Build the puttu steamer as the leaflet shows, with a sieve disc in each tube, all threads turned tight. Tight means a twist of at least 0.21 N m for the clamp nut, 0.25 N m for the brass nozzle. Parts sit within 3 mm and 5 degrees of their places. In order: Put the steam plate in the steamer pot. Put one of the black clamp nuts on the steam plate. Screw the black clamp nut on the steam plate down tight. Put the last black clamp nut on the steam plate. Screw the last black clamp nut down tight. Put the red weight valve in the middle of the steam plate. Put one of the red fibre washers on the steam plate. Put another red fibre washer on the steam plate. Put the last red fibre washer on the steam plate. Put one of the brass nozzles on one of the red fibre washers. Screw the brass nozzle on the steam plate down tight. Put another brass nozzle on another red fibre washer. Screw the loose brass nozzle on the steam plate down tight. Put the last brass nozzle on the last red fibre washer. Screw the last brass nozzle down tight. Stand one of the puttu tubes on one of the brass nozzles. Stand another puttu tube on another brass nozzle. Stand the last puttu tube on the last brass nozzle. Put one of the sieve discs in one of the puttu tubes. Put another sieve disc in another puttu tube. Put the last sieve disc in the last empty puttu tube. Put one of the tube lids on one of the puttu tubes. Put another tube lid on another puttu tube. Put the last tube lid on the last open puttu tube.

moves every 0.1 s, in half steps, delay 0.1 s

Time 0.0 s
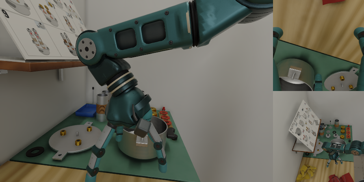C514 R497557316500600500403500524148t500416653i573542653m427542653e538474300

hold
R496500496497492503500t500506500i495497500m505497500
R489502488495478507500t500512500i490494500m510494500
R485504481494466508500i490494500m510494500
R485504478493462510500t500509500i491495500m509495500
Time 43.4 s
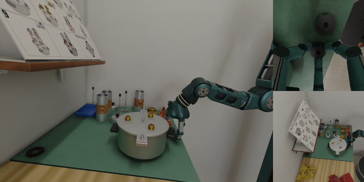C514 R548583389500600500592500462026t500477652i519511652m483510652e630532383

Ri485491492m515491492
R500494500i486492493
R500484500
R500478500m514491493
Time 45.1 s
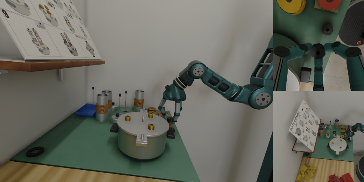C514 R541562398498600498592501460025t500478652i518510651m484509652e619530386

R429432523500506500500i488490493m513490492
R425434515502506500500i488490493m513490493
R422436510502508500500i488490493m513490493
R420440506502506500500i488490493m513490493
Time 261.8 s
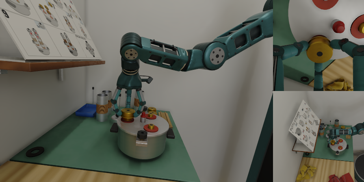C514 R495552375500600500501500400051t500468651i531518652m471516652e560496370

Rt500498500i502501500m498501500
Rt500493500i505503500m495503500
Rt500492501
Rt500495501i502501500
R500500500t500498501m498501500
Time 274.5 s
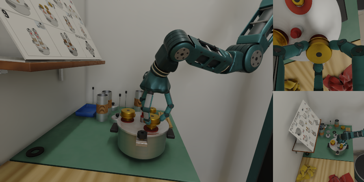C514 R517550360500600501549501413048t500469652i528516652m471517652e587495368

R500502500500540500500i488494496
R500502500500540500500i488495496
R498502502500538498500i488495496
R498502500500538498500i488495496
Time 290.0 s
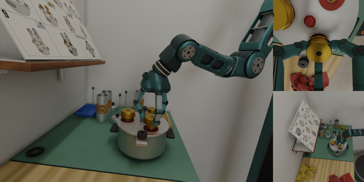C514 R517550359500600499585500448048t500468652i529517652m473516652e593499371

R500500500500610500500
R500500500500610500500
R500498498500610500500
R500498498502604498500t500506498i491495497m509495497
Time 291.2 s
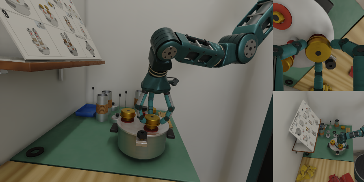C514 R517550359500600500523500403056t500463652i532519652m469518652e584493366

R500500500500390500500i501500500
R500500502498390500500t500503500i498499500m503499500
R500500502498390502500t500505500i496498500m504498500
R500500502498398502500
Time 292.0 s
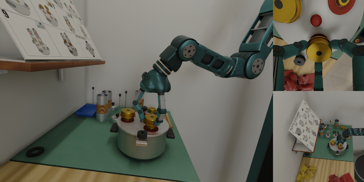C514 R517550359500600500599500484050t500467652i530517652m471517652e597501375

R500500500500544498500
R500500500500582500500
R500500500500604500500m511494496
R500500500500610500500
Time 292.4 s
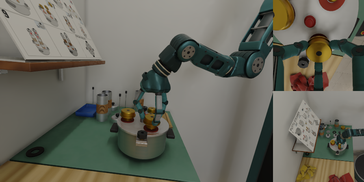C514 R517550359500600499585500448048t500468652i529517652m472516652e593499371

R500500498502610500500
R500500498502610500500
R500500498500610500500
R500500498500604500500
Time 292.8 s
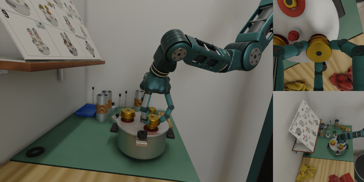C514 R517550359499600500524500403048t500468652i529517652m472516652e581491366

R500498498500568498500
R500498498500528498500
hold
hold
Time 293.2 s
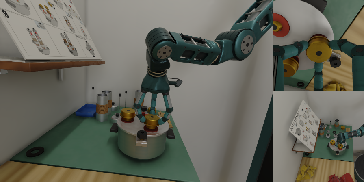C514 R517550360500600500484500401048t500468652i529517652m472516652e576486365

Rt500506498i492495497m508495497
R500500498500500500500t500502499i497498499m503498499
Rt500499500i501500500m499500500
R500500498500492500500t500499500i501501500m499501500
R500500498500456500500t500498500i502501500m498501500
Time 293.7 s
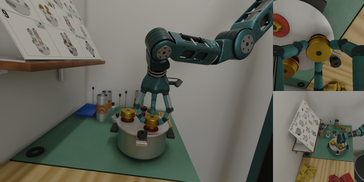C514 R517550359500600500484500401050t500467652i530517652m472516652e576486364

R502500498500416500500t500498500i502501500m498501500
R502500500500394500500t500498500i503501500m497502500
R502500502500390500500i501501500m498501500
R500500502500390500500t500499500
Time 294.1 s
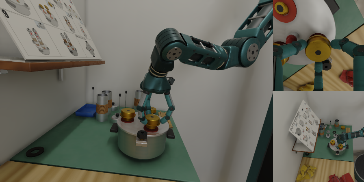C514 R517550359500600500542500409056t500464652i532519652m469518652e587495368

R500500502498392500500t500502500i498499500m502499500
R500500502498392500500t500504500i496498500m504498500
R500502502500400502500
R500502502500434502500t500504500i496498500m503498500
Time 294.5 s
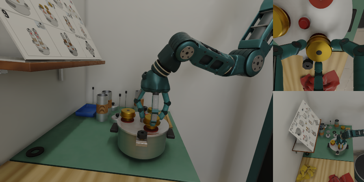C514 R517550359501600500593499464053t500466652i531518652m471517652e596501374

R500500500500472502500t500502500i497498500
Rt500505499i493496498m507496498
R500502500500508500500t500508497i488493496m512493496
R500502500498544500500t500509497
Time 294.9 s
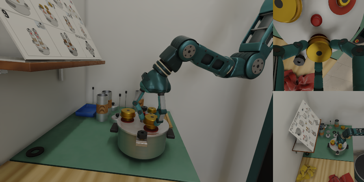C514 R517550359500600500599500483050t500468652i530517652m472516652e597501375

R500500500498582498500
R500500500500604500500
R500500500502612500500m511494496
R502500498502612500500
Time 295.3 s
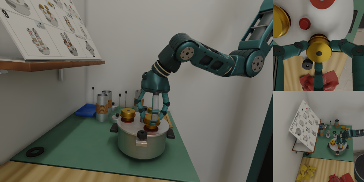C514 R517550359500600499574500433048t500468652i529517652m472516652e590497370

R502500498500610500500
R500500498500610498500
R500498498500604498500t500506498i492495497m508495497
R500498498502568498500t500502499i497498499m503498499
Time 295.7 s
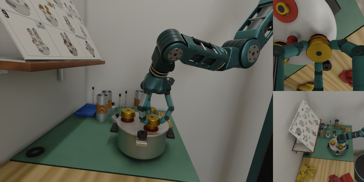C514 R517550360499600500505500400048t500468652i529517652m473516652e578488365

R500498498500528500500t500499500i501500500m499500500
Rt500499500i501501500m499501500
R502500498500492500500t500499500i501501500m498501500
R502500498500454498500t500498500i502501500m498501500
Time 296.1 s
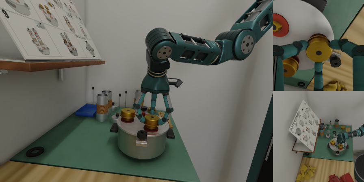C514 R517550359499600500484500401052t500466652i531518652m471516652e576487365

R502500500500416498500t500497500i503501500m497502500
R500500500500396500500i501501500
R500500500500390500500
R502500502500390500500t500499500m498501500
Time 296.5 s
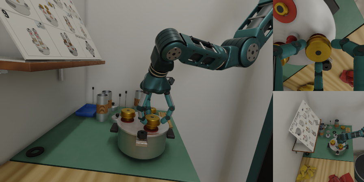C514 R517550359500600500541500409057t500463652i533519652m469518652e587495368

R502500502498390502500t500503500i498499500m502499500
R500502502498390502500t500505500i496498500m504498500
R500500502500398502500
R498500502500434502500t500505500i496498500m504498500
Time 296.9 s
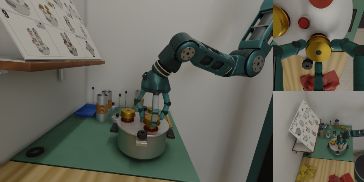C514 R517550359500600500593500464053t500466652i531518652m470517652e596501374

R498500500500474500500t500502500i498499500m501499500
R500502500t500505498i493496498m506496498
R502502500500508500500t500508497i488493496m511493496
R502502500498544500500t500509497i487493495m512493495
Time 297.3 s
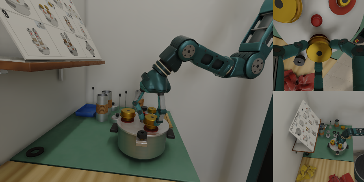C514 R517550359500600500599500484050t500468652i530517653m471517652e597501375

R502502500500582500500
R500500500500606500500m511494496
R500500500500610500500
R500500498500612500500
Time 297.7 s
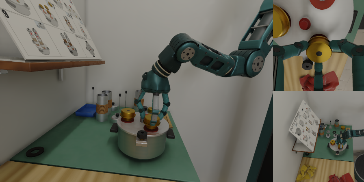C514 R517550359500600499574500432048t500468652i529517652m472516652e591497370

R502500498502610498500
R500500498502610498500
R500500498500604498500
R500498498500568500500
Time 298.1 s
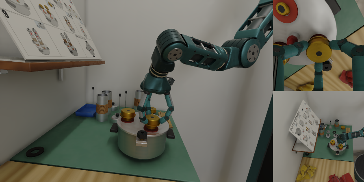C514 R517551360499600500506500400048t500468652i529517652m472516652e578488365

R500498498500528500500
hold
R500498498500500498500
hold
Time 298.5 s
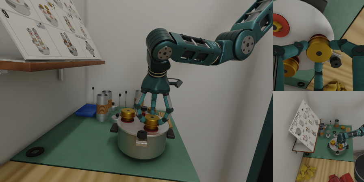C514 R517551360499600500485500401048t500468652i529517652m472516652e576486365

hold
Rt500506498i491495497m508496497
Rt500502499i497498499m503499499
Rt500499500i501500500m499500500
R500500498498492500500t500499500i501501500m499501500
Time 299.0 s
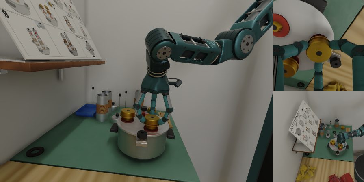C514 R517550360500600500485500401050t500467652i530517652m472516652e576486364

R500500498498456500500t500498500i502501500m498501500
R502500498500418500500t500498500i502501500m498501500
R502500500500396500500t500498500i502501500m497501500
R502500500500392500500
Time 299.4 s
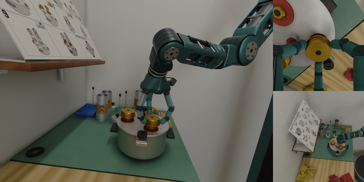C514 R517550359500600500523500403055t500464652i532518652m470517652e581490366

R502500502500390502500
R500500502500390502500t500502500i498499500m501499500
R500502502500390500500t500505500i496498500m503498500
R500500502500398500500
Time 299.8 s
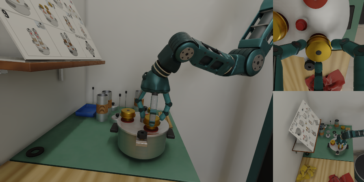C514 R517550359501600500590499456054t500465652i531518652m470518652e594500372

R500500502498434502500t500504500i496498500m503498500
Rt500499500i501501500m503498501
R500502500500496500500t500503499i496498499m504498499
R500502500500508500500t500507497i491495497m508495497
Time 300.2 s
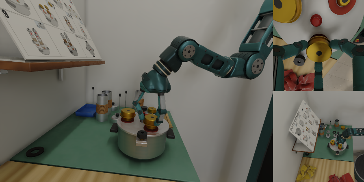C514 R517550359500600500599500483051t500466653i531518652m472516653e597501375

R500502500500544500500t500511497i487492496m511493496
R500502500500582500500
R500500500500604500500m511494496
R500500500500610500500
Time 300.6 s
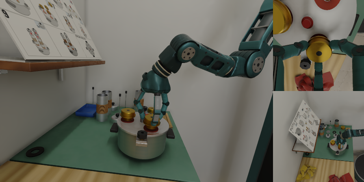C514 R517551359500600499580500440048t500468652i529517652m472516652e593499371

R500500498502612498500
R502500498502612498500
R500500498500610500500
R500500498500602500500t500507498i491495498m508496498
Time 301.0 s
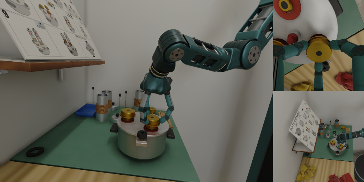C514 R517551359499600500514500401048t500468652i529517652m473516652e581491366

R500500498500568498500t500502499i497498499m503498499
R500500498500528498500t500499500i501500500m499500500
Rt500499500i501501500m499501500
R502500498500490500500t500498500i502501500m498501500
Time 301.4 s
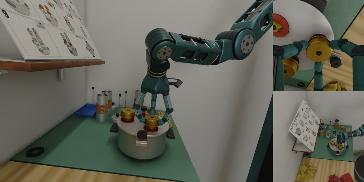C514 R517551359500600500484500401051t500466652i530518652m471516652e576486365

R502500498500454500500t500498500i502501500m498501500
R500500498500416500500t500497500i502501500m497502500
R500500500500396500500m498501500
R502500502500392500500
